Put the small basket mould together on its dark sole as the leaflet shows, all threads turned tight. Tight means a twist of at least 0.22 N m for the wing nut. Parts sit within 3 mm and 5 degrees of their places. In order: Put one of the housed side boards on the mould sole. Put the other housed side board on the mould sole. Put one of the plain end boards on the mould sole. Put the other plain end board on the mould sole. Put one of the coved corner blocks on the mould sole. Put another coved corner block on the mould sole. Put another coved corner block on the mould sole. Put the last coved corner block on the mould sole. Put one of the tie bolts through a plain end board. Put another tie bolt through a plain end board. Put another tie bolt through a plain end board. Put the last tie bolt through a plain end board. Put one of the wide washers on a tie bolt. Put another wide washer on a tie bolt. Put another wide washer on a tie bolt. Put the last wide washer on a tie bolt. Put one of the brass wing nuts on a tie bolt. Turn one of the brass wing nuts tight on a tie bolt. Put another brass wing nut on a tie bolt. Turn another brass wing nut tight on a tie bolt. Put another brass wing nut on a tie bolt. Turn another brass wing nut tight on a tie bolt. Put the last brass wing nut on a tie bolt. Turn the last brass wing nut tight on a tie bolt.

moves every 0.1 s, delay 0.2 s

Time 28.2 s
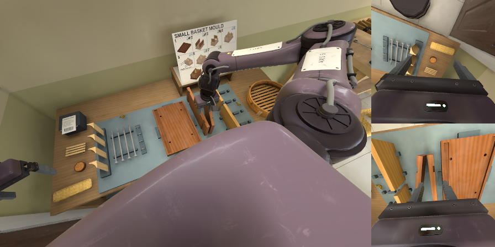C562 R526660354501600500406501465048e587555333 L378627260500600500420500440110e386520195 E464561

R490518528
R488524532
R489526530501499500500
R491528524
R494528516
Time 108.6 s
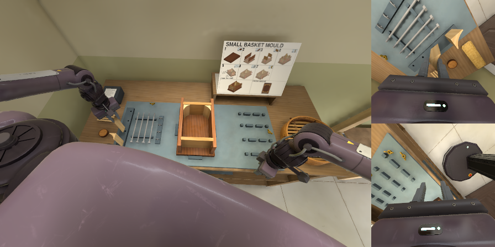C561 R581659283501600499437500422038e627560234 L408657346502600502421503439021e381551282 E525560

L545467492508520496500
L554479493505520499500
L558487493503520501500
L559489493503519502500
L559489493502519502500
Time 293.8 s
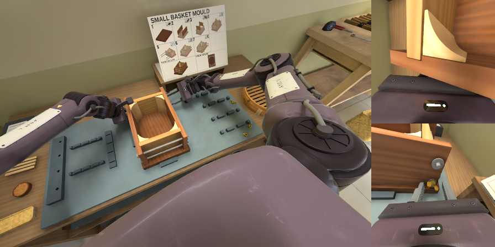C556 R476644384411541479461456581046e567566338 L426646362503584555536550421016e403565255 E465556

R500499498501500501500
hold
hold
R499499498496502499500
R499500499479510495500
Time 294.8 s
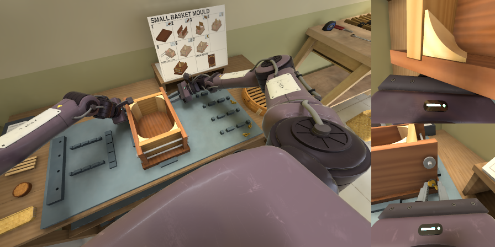C556 R476645384411541479485516597022e569568337 L426646362503584554536550421016e403565255 E465556

R500498498451523489500
R500499498451523489497
R500499499450523489509
R500499499450523489500e496506500
R500499498450523488500
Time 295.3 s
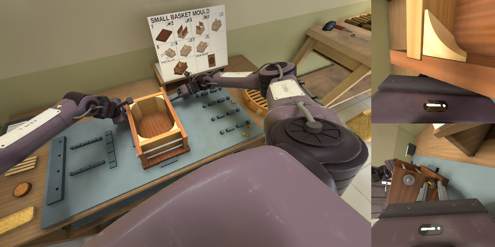C556 R476645384411541479530587540022e571572335 L426646362503584555536550421016e403565255 E465556

R500499498451524488500
R499499498452526487500
R498499498453527485500
R498499498453528485500
R498499498456526487500
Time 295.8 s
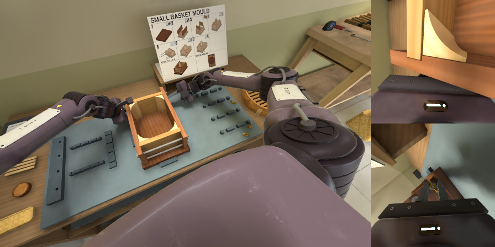C556 R476645384413545483546566441022e572575333 L426646362503584555536550421016e402565255 E465556

R499499498473516493500
R499499498491506498500
hold
hold
R500498499520488505524
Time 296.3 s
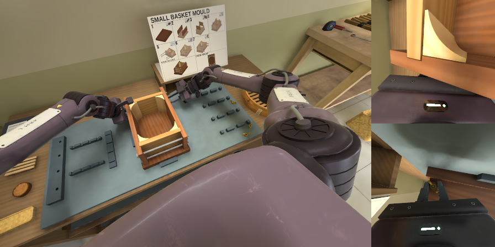C556 R475645384414549485532529410021e573576333 L426646362503584554536550421016e403565255 E465556

R501498499539477510500
R503498500545473513500
R504498500545473515500
R504498500546474514500
R503498499547477512500
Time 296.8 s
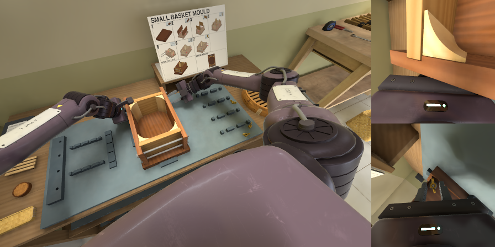C556 R476644385412543481547580462045e572574334 L426646362503584555536550421016e403565255 E465556

R502498499548478511500
R501499499548478510500
R500498499549478510500
R499499498548478510500
R499499498548477510500
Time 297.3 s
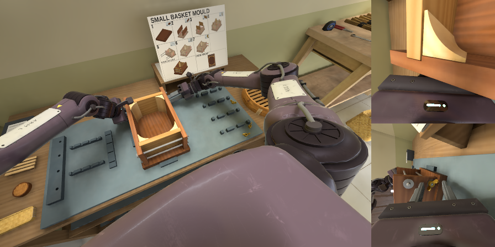C556 R477644385411542480524578558045e572570335 L426646362503584555536550421016e403565255 E465556

R498499498548477510500
R497499498548478511500
R497499497548478511500
R498499497548478510500
R498499497544479509476
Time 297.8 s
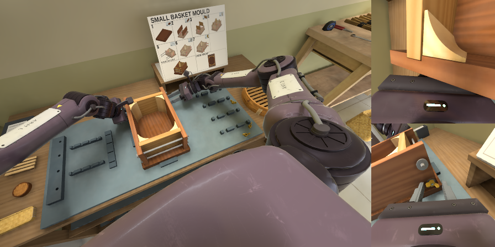C556 R476644385411541480478500598045e569567337 L426646362503584554536550421016e403565255 E465556

R498499498527487506500
R500499499510495502500
hold
hold
hold
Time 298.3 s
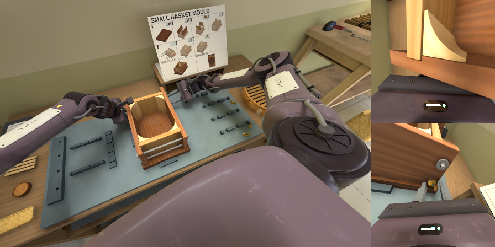C556 R476644384411542480461458582021e567565338 L426646362503584554536550421016e403565255 E465556

R500499498496502499500
R499499499479510496500
R500500499462518492500
R500500499454522490500
R501499499452523489500
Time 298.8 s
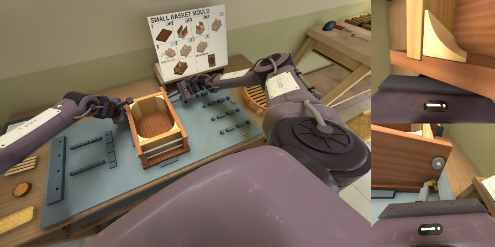C556 R476645384411541480472487595022e568567337 L426646362503584555536550421016e403565255 E465556

R501498499452522489500
R501498499452522490500
R500498499452523490500
R500498498453523489500
R500499498453522489500
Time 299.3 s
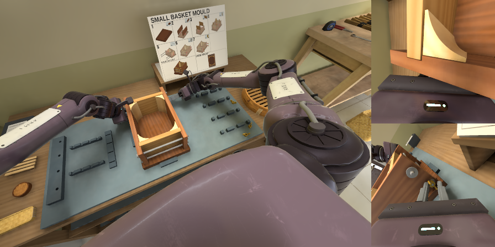C556 R476645384411541480517571568022e571570335 L426646362503584554536550421016e403565255 E465556

R500499499452522490500e495506499
R500499499452523490500
R499499498453523489500
R498500498454525487500
R497499498455527485500
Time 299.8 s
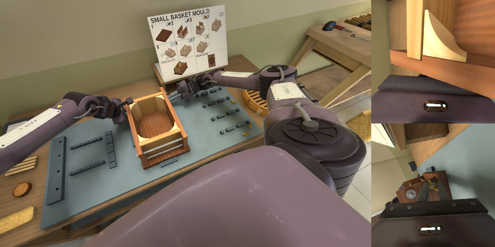C556 R476645384411542480546585476022e572574334 L426646362503584554536550421016e402565255 E465556

R498499498455527486500
R499499498462523489500
R500499498494504498500
R501498499529483508524
R502498500545473514500
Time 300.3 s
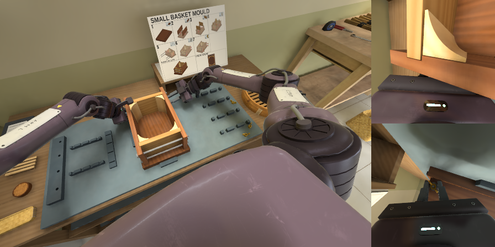C556 R476645384414549485539543419021e573576333 L426646362503584555536550421016e403565255 E465556

R503497500547471516500
R503498499548473514500
R503498499550476512500
R502498498551477511500
R501498498551477511500
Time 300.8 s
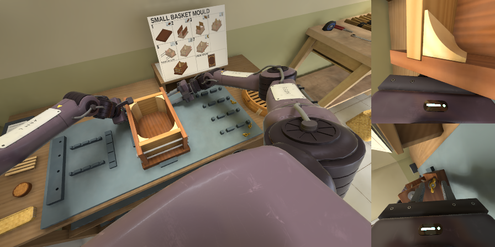C556 R477644385411541480541591507046e572573334 L426646362503584554536550421016e403565255 E465556

R500499499550476511500
R499499499550476510500
R498499498551477511500
R498499497551477511500
R497500497550477511500
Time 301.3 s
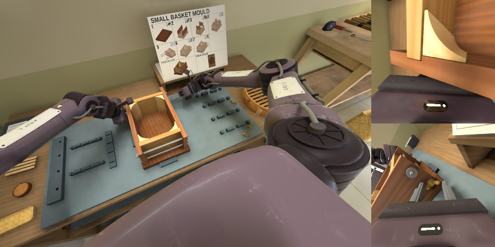C556 R477644385411542480501544590046e571568336 L426646362503584555536550421016e403565255 E465556

R496499497550476511500
R497499497550476511500
R498498498547478510474
R500499499529487506500
R500499499510496502500
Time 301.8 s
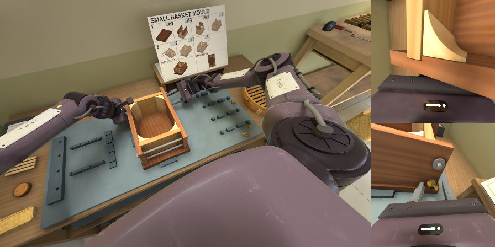C556 R476644384411542480460453579046e567565338 L426646362503584555536550421016e403565255 E465556

hold
hold
hold
hold
hold
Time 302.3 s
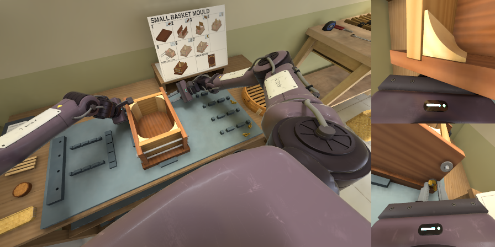C556 R476645384411542480458445573020e567565338 L426646362503584555536550421016e403565255 E465556

R500499498498500500500
R499499498489503500500
R497500498481506500500
R498500498485505500500
hold
R500498498500500500497
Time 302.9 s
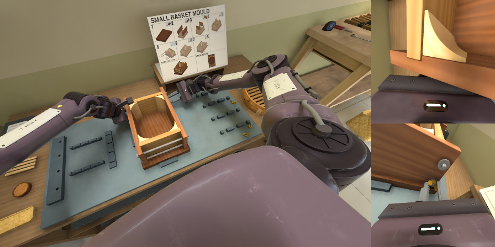C556 R475645384410538478462460584020e566569337 L426646362503584554536550421016e403565255 E465556

R500498499500500500496
R500499499500500500509
hold
hold
hold
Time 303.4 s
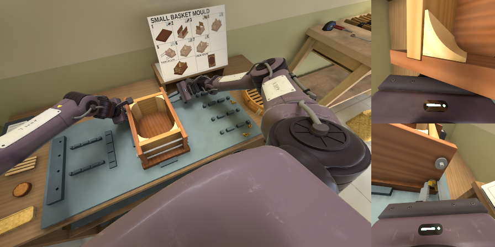C556 R475645384410537477463462585016e566569337 L426646362503584554536550421016e403565255 E465556

hold
hold
R500498498495502498500
R499498498485506496500
R499498499477510495500
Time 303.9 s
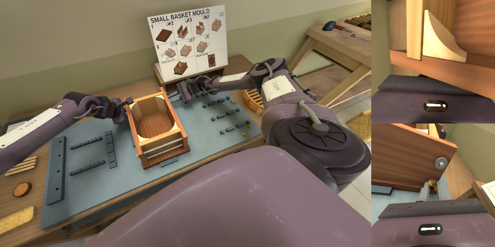C556 R475645384410538477463465586019e566569337 L426646362503584555536550421016e403565255 E465556

R500499499475511494500
R500499499475511494500
R500498498475511494500
R500498498478509494500
R500498498485506496500
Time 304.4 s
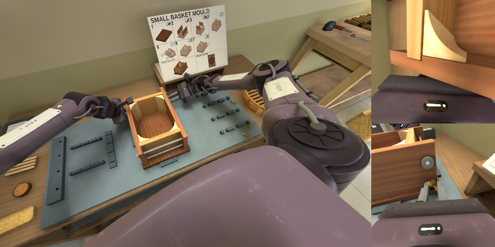C556 R475645384410537478481512597019e568571336 L426646362503584554536550421016e403565255 E465556

R500499499490504498500
R500499499492503498500
R500499498492503498500
R500499498492504498500
R500499498488506497500
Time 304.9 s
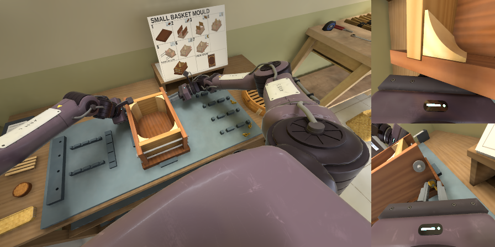C556 R475645384410538477490534594020e568571336 L426646362503584554536550421016e403565255 E465556

R500499499481508495500
R500498499480508495500
R500499499486506496500
R500499498490504497500
R500499498491504498500
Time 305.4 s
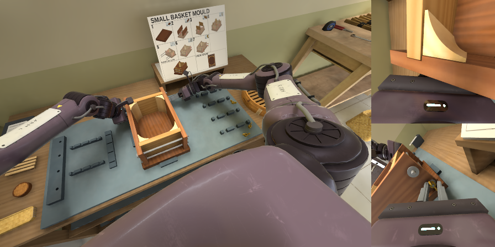C556 R475645384410538477504559581020e569572336 L426646362503584554536550421016e403565255 E465556

R499499498492504498500
R499499498492504498500
R499499498488505497500
R499499498481508495500
R499499498476510494500
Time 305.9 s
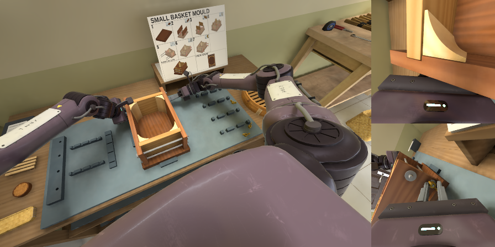C556 R475645384410538478513573568020e569573335 L426646362503584554536550421016e402565255 E465556

R499499498475510494500
R499499498474510494500
R500499498474511494500
R500499498475511494500
R500499498475511494500
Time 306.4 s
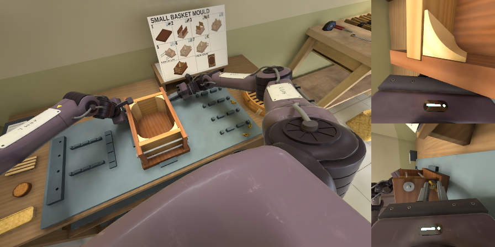C556 R475645384410537477533592523019e569575335 L426646362504584554536550421016e403565255 E465556

R500499498478509495500
R499499497485506496500
R499499497491504497500
R499499497492503498500
R499499497492503498500
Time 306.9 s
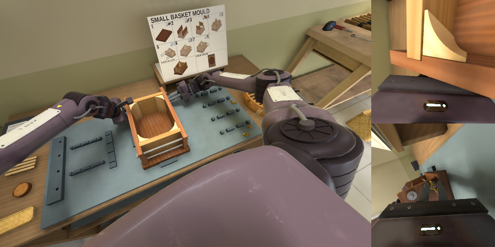C556 R475645384410538478542590485019e569576334 L426646362504584554535550421016e402565255 E465556

R499498498492503498500
R499498498488505497500
R499498498482509495500
R499498498478512492500e500500500
R499498498478514489500
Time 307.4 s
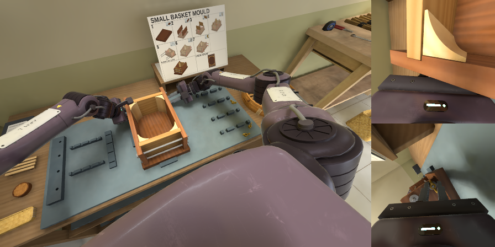C556 R475645384410539478544581461019e569578334 L426646362504584554536550421016e402565255 E465556

R499498499478516488500
R499498499478516489500
R498498498481513492500
R498497498487509495500
R498497499491506498500
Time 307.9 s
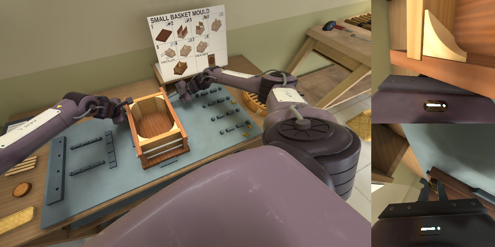C556 R475645384414549485541547422019e572577332 L426646362503584555536550421016e402565255 E465556

R499498499493505499500
R499498499493505499500
R499498499492505499500
R499498499494504499500
hold
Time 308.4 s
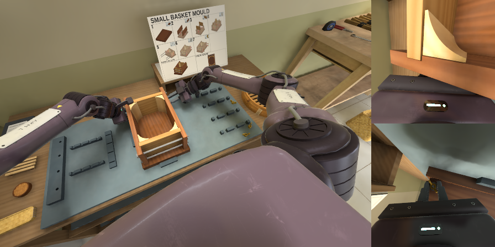C556 R475645384414550485534532412020e573578332 L426646362503584555536550421016e402565255 E465556

hold
hold
R501497500520487505527
R502497500540475511500
R504498501547472515500
R505499500548472516500
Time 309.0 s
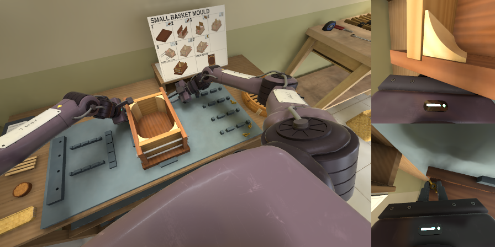C556 R475645384414548484541549423019e572577333 L426646362503584555536550421016e403565255 E465556

R505498500549473514500
R503498499550475512500
R502499499551477511500
R501499498551477511500
R500499498550477511500
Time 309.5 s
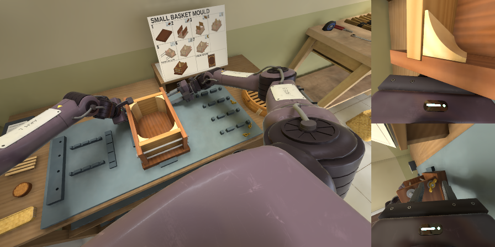C556 R477644385411541480538591518046e572573334 L426646362503584555536550421016e403565255 E465556

R499499498550477511500
R499499498550477510500
R498499498550476510500
R496499498551476511500
R495499497550476511500
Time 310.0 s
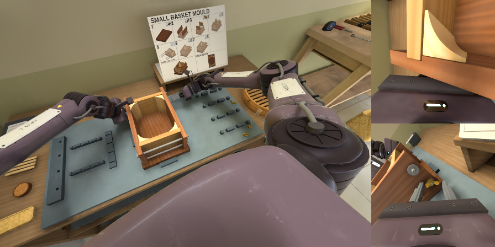C556 R477645385411542480496536593046e571569336 L426646362503584555536550421016e403565255 E465556

R497499497550477511500
R499499498547478511473
R500499498529486506500
R500499499510496502500
hold
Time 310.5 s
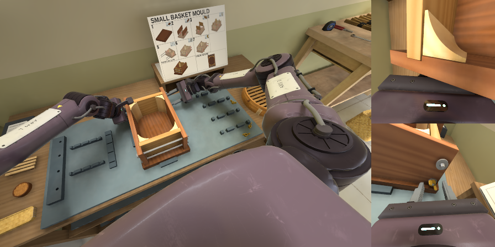C556 R476645384411542480459448575046e567566338 L426646362503584555536550421016e403565255 E465556

R500499498
hold
R500498498498500500500
R499499498488503500500
R498501498480506499500
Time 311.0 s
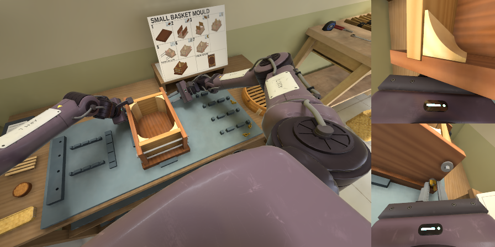C556 R476645384411541480458445573019e567566338 L426646362503584555536550421016e403565255 E465556

R498501498485505499500
hold
hold
hold
R500499499495502499500
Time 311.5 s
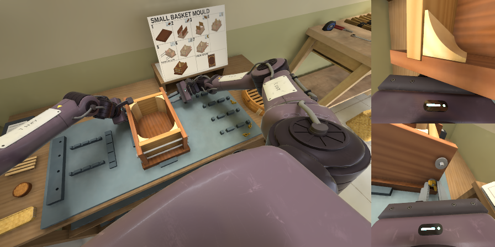C556 R475645384410538477463462585019e567570337 L426646362503584555536550421016e403565255 E465556

R500499499485507496500
R500499498477510494500
R500498498475511494500
R500498498475510494500
R499497498475510494500
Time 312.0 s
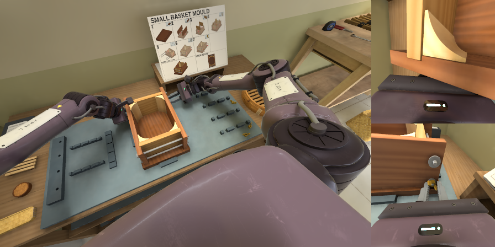C556 R475645384410538478473492596020e568570336 L426646362503584555536550421016e403565255 E465556

R499497499475511494500
R500498499475511494500
R500498499474511494500
R500498499474511494500
R500498499479510495500
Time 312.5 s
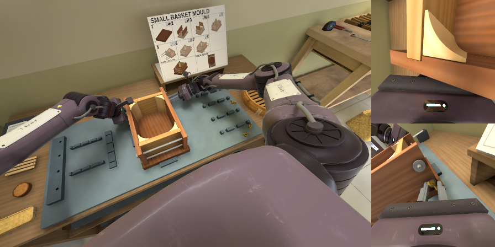C556 R475645384410538477494541591021e569572336 L426646362503584554536550421016e403565255 E465556

R500499499486507496500
R500499499490504497500
R500499499491504498500
R500499499492504498500
R500499499492504498500
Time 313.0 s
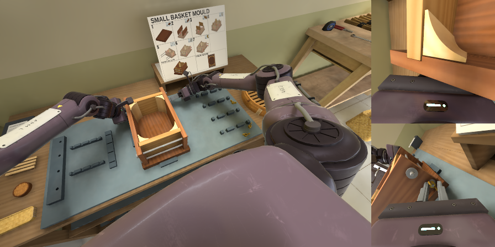C556 R475645384410538477508565576021e569573335 L426646362503584555536550421016e403565255 E465556

R500499499491504498500
R500499499491504498500
R500500499492504498500
R500500499491504498500
R500500499491504497500
